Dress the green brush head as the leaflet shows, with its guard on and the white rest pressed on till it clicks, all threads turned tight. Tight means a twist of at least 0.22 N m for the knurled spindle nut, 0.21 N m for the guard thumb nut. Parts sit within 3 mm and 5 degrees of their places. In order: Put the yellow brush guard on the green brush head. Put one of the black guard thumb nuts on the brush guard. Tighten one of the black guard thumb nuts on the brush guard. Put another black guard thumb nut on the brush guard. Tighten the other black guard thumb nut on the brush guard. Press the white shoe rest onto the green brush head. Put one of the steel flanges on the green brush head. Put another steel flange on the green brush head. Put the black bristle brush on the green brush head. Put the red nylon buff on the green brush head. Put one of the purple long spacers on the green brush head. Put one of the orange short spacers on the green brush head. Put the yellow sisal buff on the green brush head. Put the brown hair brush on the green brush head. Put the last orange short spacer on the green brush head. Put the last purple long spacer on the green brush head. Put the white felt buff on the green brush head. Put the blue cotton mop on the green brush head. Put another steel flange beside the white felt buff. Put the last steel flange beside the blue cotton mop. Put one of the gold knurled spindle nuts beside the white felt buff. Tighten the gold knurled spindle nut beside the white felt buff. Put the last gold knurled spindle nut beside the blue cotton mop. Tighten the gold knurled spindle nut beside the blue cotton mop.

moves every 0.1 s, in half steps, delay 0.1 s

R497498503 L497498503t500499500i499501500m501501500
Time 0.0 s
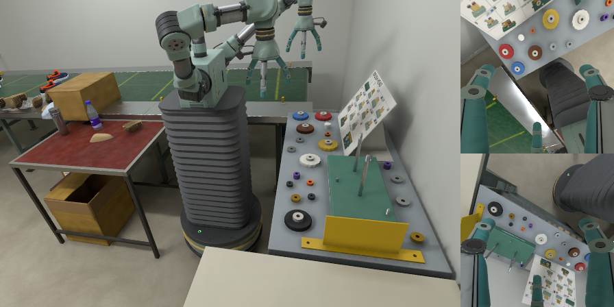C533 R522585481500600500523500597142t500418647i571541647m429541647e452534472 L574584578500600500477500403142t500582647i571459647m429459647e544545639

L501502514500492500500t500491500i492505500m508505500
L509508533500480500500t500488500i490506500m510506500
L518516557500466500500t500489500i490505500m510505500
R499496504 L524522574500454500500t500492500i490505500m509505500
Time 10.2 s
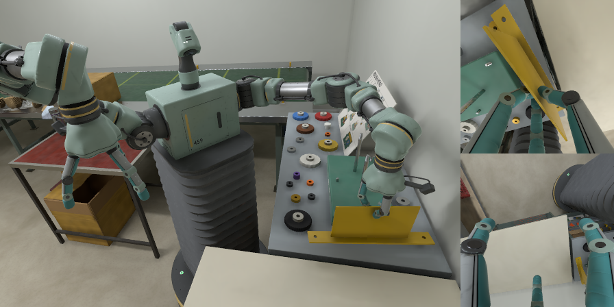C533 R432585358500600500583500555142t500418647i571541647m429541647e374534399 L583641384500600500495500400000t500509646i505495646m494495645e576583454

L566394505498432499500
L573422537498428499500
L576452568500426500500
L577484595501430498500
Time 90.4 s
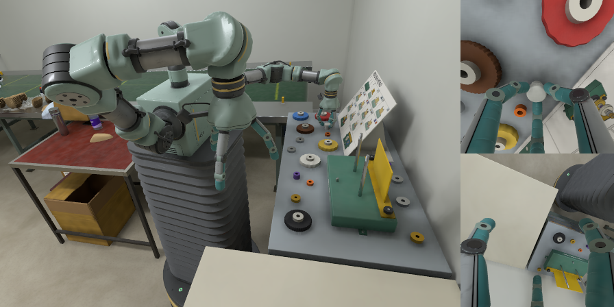C533 R494585371500600500539500592142t500418647i571541647m429541647e424534373 L609678576500600500568500573028t500521647i520488647m480489647e541611594

hold
Lt500482491i478513487m522512487
Lt500487494i483510491m517510491
L498492499t500495498i494504497m506503497
L498484499t500501500i501500500m499500500
L498470499t500502500i501499500m498499500
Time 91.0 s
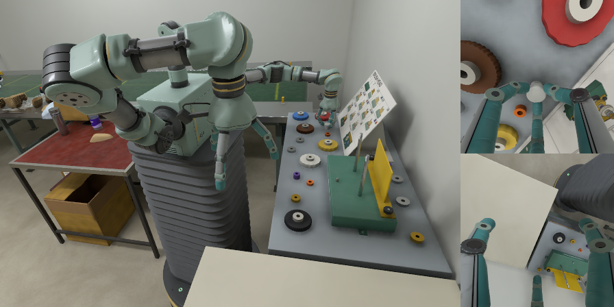C533 R494585371500600500539500592142t500418647i571541647m429541647e424534373 L609678576500600500568500573027t500520646i520488646m480489646e541611594

L497458500t500503500i502499500m498499500
L496456499t500504500i503498500m497498500
L496464499t500512500i509495500m491495500
L496476499i507496500m493495500
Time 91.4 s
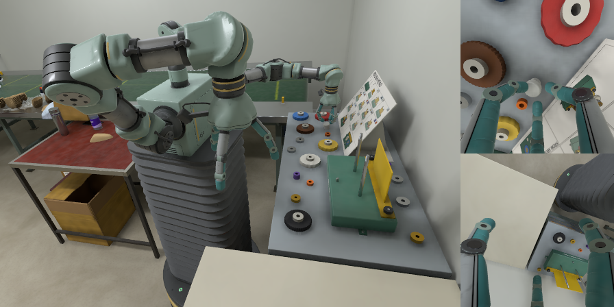C533 R494585371500600500539500592142t500418647i571541647m429541647e424534373 L609672575500600500568500573035t500525647i523487646m477487646e541608595

Lt500507500
Li502499500
hold
hold
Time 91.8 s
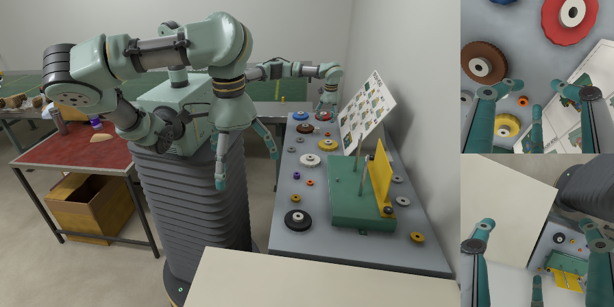C533 R494585371500600500539500592142t500418647i571541647m429541647e424534373 L609670575500600500568500573051t500534647i529483646m471483646e541607595

hold
hold
L483490489500490500500
L465482476500478500500
